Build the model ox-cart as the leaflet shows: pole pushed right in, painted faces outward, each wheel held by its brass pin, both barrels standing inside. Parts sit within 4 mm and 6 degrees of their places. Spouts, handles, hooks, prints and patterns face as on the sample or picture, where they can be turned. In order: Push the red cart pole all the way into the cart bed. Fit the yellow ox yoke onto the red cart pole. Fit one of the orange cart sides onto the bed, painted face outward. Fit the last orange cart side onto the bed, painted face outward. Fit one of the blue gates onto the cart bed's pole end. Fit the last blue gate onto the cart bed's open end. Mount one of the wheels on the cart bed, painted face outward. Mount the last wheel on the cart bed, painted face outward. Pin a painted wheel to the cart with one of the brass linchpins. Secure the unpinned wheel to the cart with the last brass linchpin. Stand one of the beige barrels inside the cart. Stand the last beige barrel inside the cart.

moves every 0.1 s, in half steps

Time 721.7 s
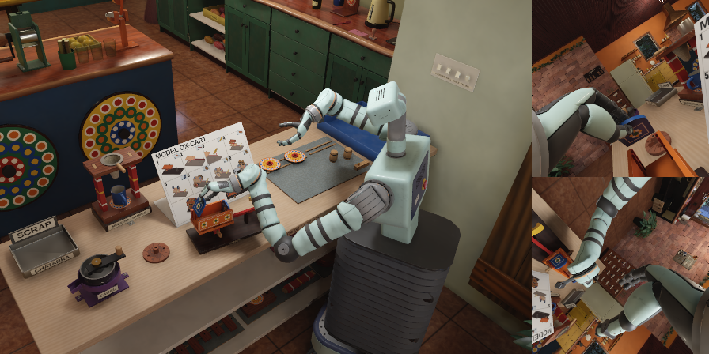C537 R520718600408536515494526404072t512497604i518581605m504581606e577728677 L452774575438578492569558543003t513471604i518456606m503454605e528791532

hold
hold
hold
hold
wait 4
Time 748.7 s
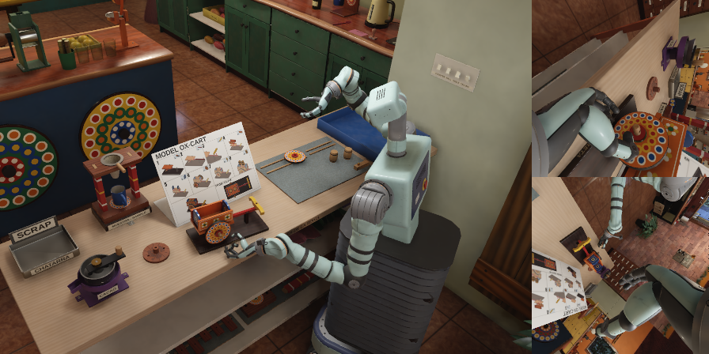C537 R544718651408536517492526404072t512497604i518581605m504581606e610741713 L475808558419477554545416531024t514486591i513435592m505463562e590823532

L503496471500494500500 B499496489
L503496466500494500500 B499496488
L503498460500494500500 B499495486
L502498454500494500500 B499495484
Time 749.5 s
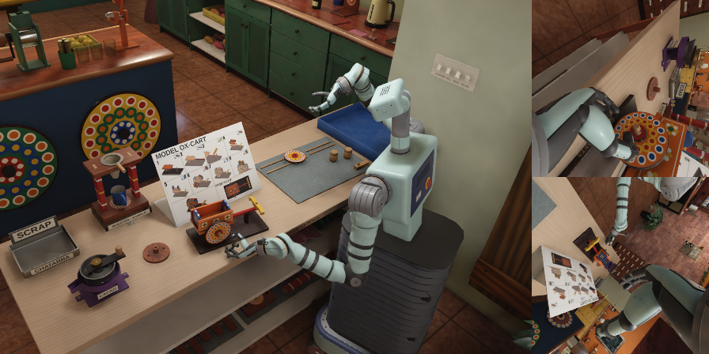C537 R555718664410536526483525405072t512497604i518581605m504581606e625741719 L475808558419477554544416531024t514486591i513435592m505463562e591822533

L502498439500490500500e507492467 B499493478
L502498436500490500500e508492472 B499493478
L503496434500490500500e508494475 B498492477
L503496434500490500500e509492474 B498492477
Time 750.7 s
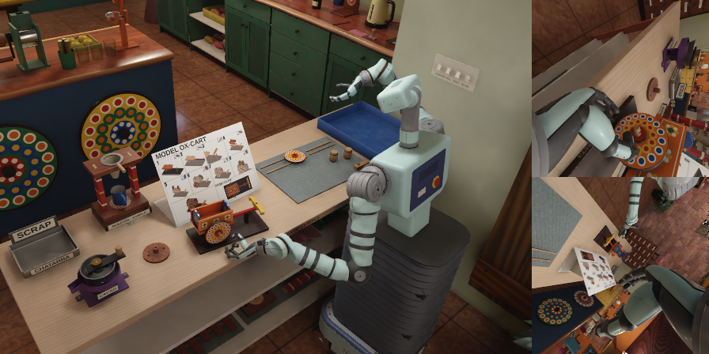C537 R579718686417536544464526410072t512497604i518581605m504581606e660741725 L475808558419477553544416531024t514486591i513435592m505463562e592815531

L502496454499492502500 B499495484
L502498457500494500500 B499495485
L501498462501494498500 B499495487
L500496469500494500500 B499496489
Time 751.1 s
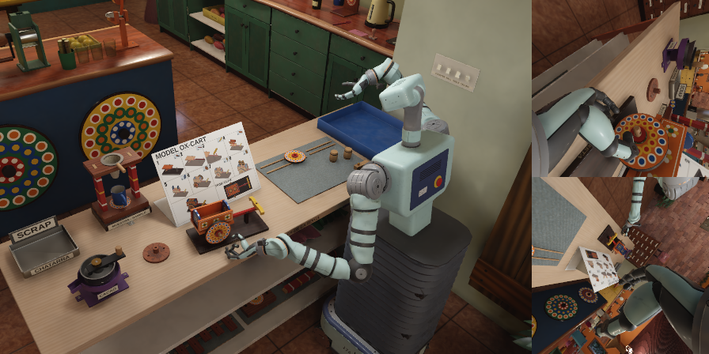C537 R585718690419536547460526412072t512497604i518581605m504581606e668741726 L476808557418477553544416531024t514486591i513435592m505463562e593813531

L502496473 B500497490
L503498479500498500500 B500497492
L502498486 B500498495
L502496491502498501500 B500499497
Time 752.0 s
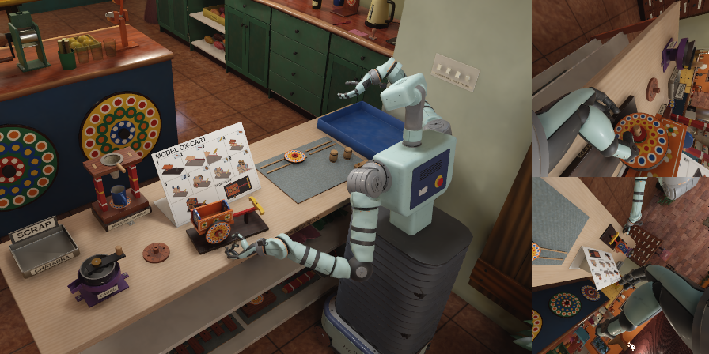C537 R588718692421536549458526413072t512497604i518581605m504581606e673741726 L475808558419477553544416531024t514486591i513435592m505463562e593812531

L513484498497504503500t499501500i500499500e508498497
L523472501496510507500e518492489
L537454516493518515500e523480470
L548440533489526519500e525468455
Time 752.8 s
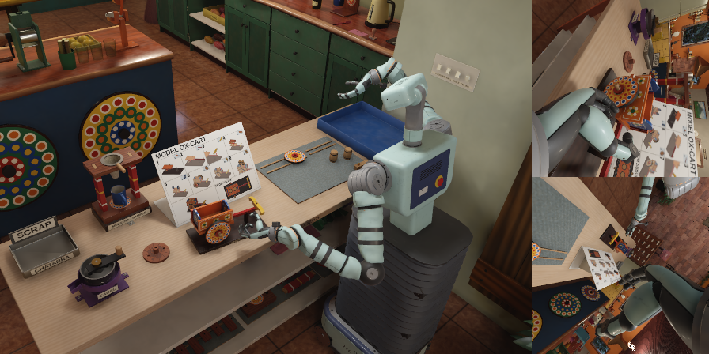C537 R588718692421536549458526413072t512497604i518581605m504581606e673741726 L491791573443472577568431525025t513486591i513435592m505463562e600803520

L541456575487530521500
L540460576487530521500
L537464579487530521500
L538468582487530521500
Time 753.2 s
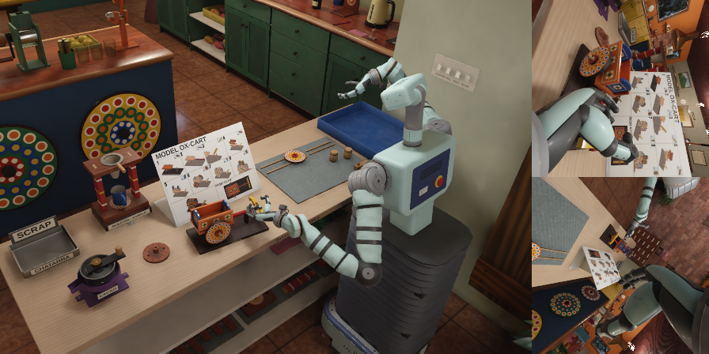C537 R588718692421536549458526413072t512497604i518581605m504581606e673741726 L500782590466473590582445515025t513486591i513435592m505463562e595800516

L538472582487530521500
L536476584489530519500
L535478585489530519500
L534482587486530520500e427490506
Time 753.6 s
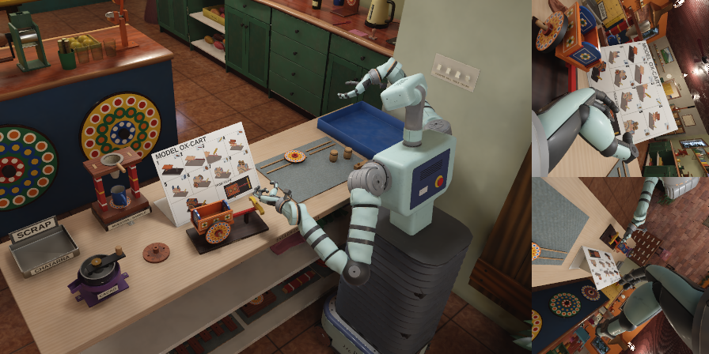C537 R588718692421536549458526413072t512497604i518581605m504581606e673741726 L509778609491478597591459500025t513486591i513435592m505463562e584799516

L533486588486530520500
L533490588487528521500
L531494590487528521500
L531498593486530520500
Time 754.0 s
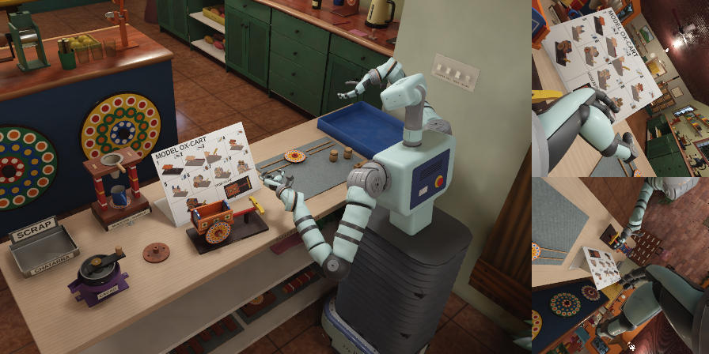C537 R588718692421536549458526413072t512497604i518581605m504581606e673741726 L516776627512487598595471485025t513486591i513435592m505463562e568799522

L530500594486530520500
L530504594486528520500
L529510596486528520500
L528512597486530520500
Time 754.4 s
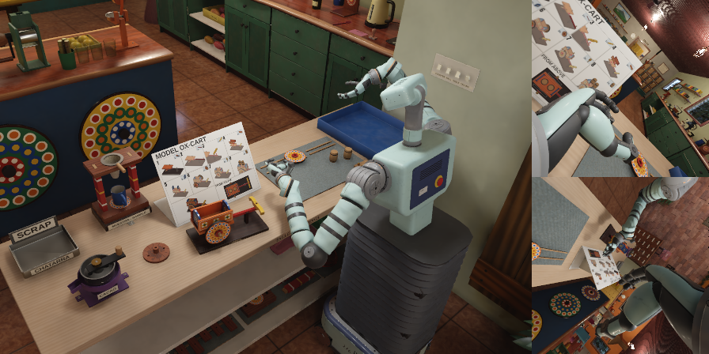C537 R588718692421536549458526413072t512497604i518581605m504581606e673741726 L524779651537502593592484464025t513486591i513435592m505463562e549797534

L528516597486528520500
L528522597486528520500
L528526597486528520500
L526528596486526520500
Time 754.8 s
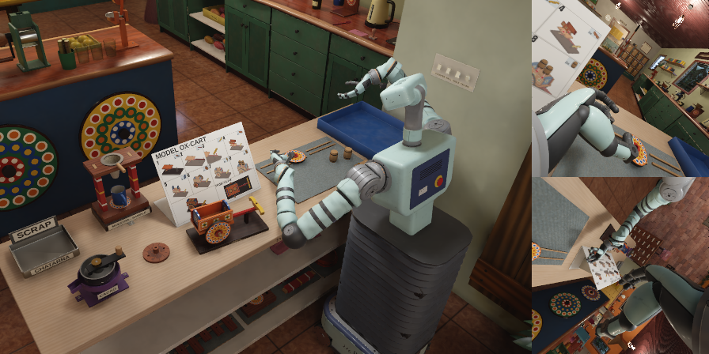C537 R588718692421536549458526413072t512497604i518581605m504581606e673741726 L531784672555517582584493446025t513486591i513435592m505463562e534791552

L525534595487526518500
L526538593487526518500
L526542590487524518500
L524546589487524518500e472448607
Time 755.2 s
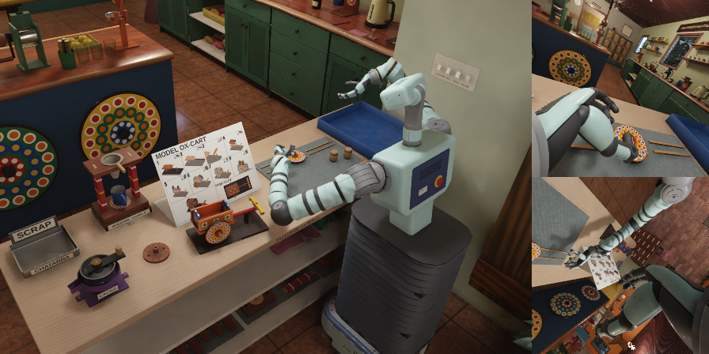C537 R588718692421536549458526413072t512497604i518581605m504581606e673741726 L537794693566532568572498431025t513486591i513435592m505463562e524783573

L525552585490522518500e483450609
L522552576490520518500e504478600
L519544558491516513500e519508579
L517534538494512508500
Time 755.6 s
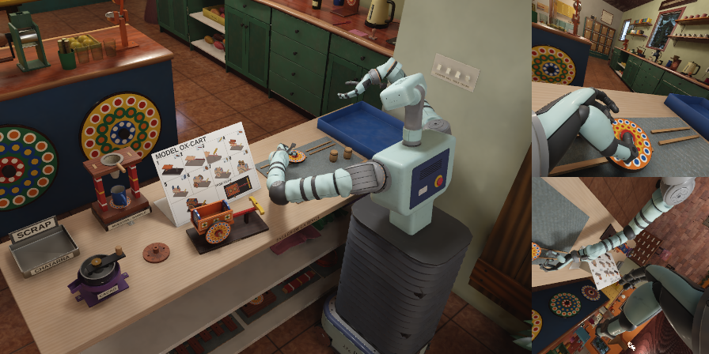C537 R588718692421536549458526413072t512497604i518581605m504581606e673741726 L542806709572544554560500420025t513486591i513435592m505463562e524778593

L513520519496506505500
L509508508499502504500
hold
L503498500
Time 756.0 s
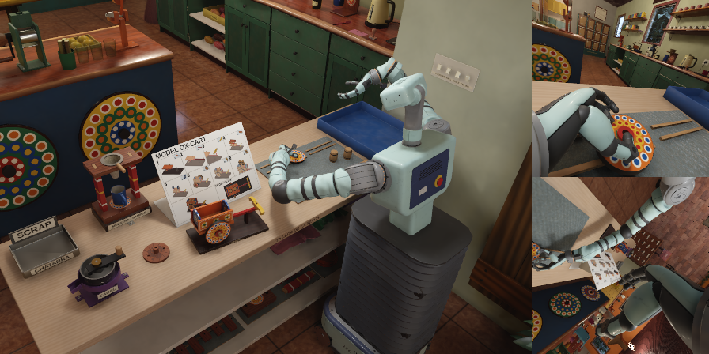C537 R588718692421536549458526413072t512497604i518581605m504581606e673741726 L544810711572547551557501418025t513486591i513435592m505463562e526780597

hold
hold
L509504502
L516514506498500499500
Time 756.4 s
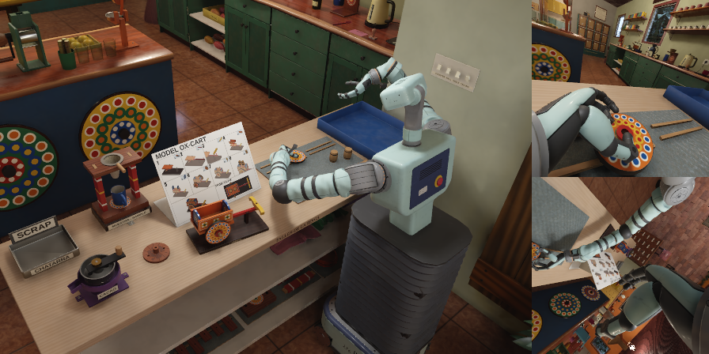C537 R588718692421536549458526413072t512497604i518581605m504581606e673741726 L545811712572547551557500418025t513486591i513435592m505463562e527781597

L519522508
L519522508
L515516505
L509508502
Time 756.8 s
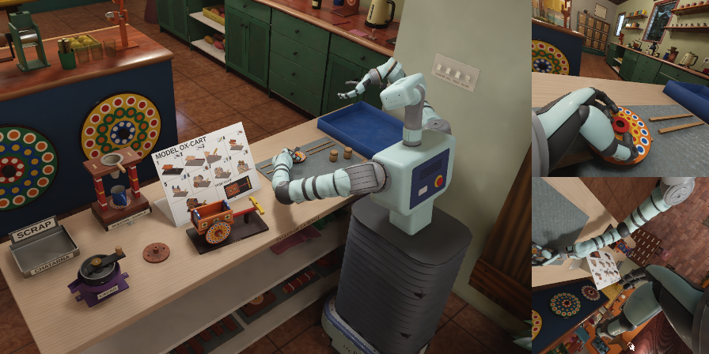C537 R588718692421536549458525413072t512497604i518581605m504581606e673741726 L548816714572547551557500418025t513486591i513435592m505463562e530784600

L504502501
hold
hold
Lt501497500i501503500m500500501
Lt501495500i501505500
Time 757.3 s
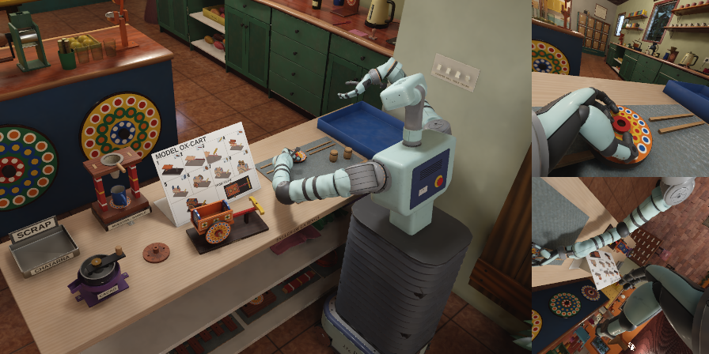C537 R588718692421536549458526413072t512497604i518581605m504581606e673741726 L548816714572547551558500418023t513485591i514436592m505463562e530784600

L503498497i501505500
Li500505500
Li500505500
Lt500499500i500505500
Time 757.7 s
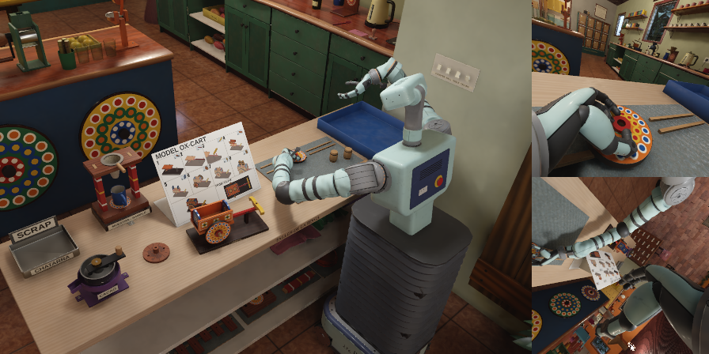C537 R588718692421536549458526413072t512497604i518581605m504581606e673741726 L548816714572547551557500418017t514481591i514441592m505463562e530784600

Lt500498500i500501500
Lt500497500
Lt501496500
Lt500499499i500504499
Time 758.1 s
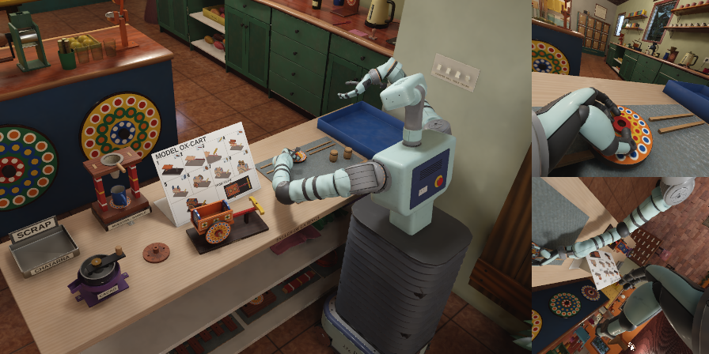C537 R588718692421536549458526413072t512497604i518581605m504581606e673741726 L548816714572547551557500418014t514479591i514442592m505463563e530784600

Lt500494498i501509497m500500498
Lt501490495i503513494m500500497
L503496497t501488495
L503486497t501486495i502514494m500500497
L503474497t501487495
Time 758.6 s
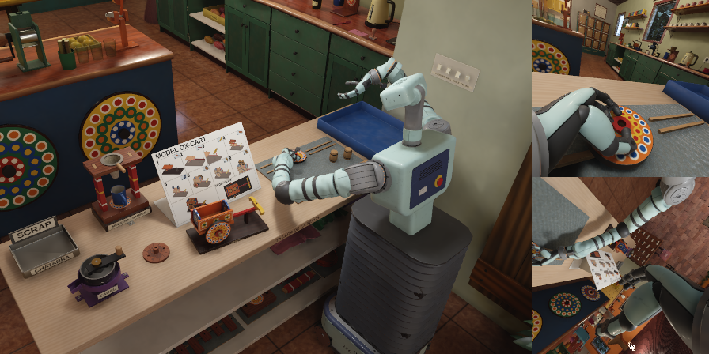C537 R588718692421536549458525413072t512497604i518581605m504581606e673741726 L548816714572547551557500418014t514480591i515443592m505463559e529783600

L503466497t500491497i501510496m500500497
L503466497t500494498i501507497
L503472500m500500497
L503482500t500494497
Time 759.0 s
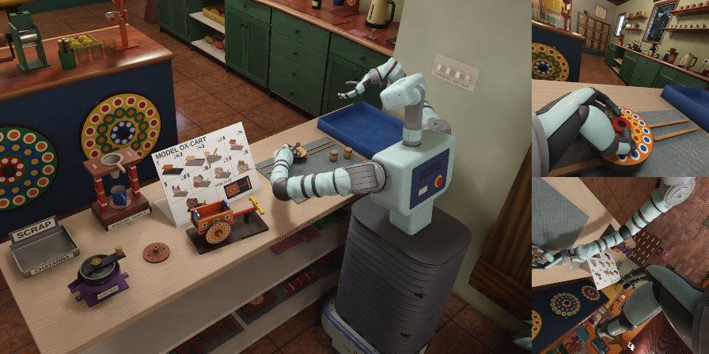C537 R588718692421536549458526413072t512497604i518581605m504581606e673741726 L548810714572547551557500418014t514480591i514443592m505463556e527779600

L503490497m500500498
Lm500500498
hold
hold
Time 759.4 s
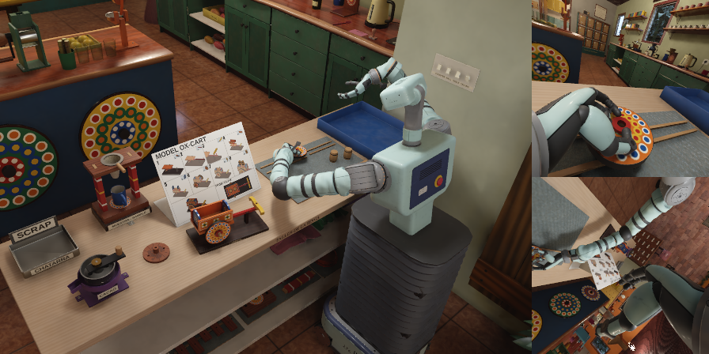C537 R588718692421536549458526413072t512497604i518581605m504581606e673741726 L548809714572547551557500418014t514480591i514443592m505463554e527778600

L501482496494502500500
L499466489486502504500
L491454471476502506500
L479446451469502508500t500493497i501508496m500499499
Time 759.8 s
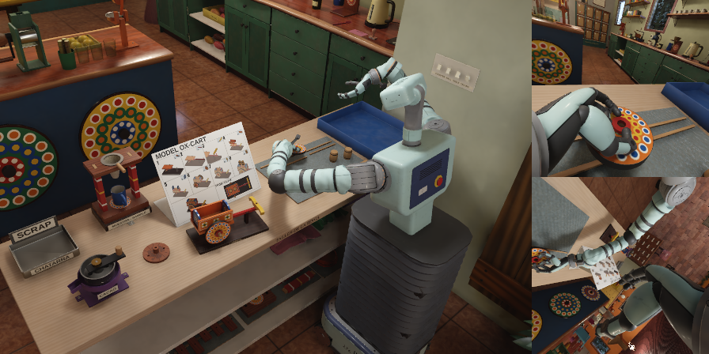C537 R588718692421536549458525413072t512497604i518581605m504581606e673741726 L546802710571556543557490418014t514480591i514443592m505463553e523770599

L472448437465502510500t500492497i502509496e470414474
L468454433462502510500t500491496i502511495
L463458429462500510500t500489496
L459466428461498512500t500488495i502513494
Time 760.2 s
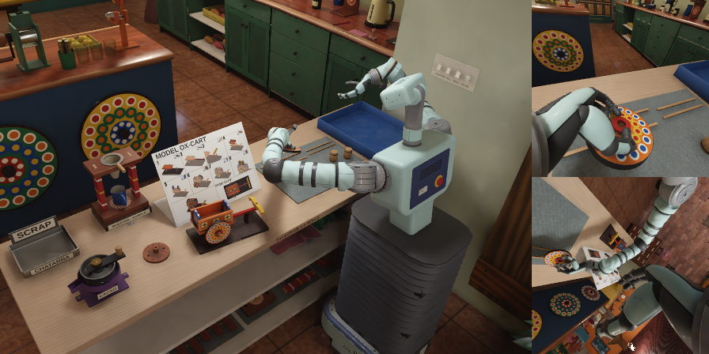C537 R588718692421536549458526413072t512497604i518581605m504581606e673741726 L537794694566570526559473424015t514480591i514443592m505462553e517752592

L456470428463496513500t501487495i503514493
L454472427463494513500
L450474426464494514500
L450476426466492515500
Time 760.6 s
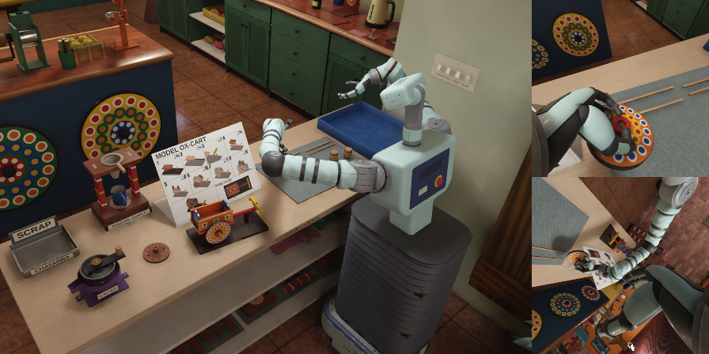C537 R588718692421536549458526413072t512497604i518581605m504581606e673741726 L526789678557581509566461436014t514480591i516444592m505462553e515740585

L447478426467490514500
L445482426467488514500
L442486427467486517500
L442486427469484518500
